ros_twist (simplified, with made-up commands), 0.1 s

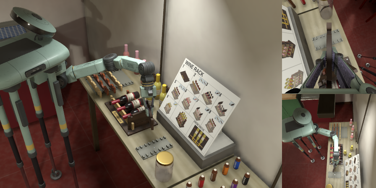R 339 -661 191, -24 -32 -92, -76 65 -2, 12. Base. Camera -630 -1403 1238, 61 51 -60, 65 -76 1

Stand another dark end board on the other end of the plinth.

twist: {linear: {x: 0.077, y: 0.242, z: 0.045}, angular: {x: 0.10, y: 0.05, z: -0.89}}
gripper: {position: 0.000}
cmd_vel: {linear: {x: 0.000, y: 0.000}, angular: {z: 0.00}}
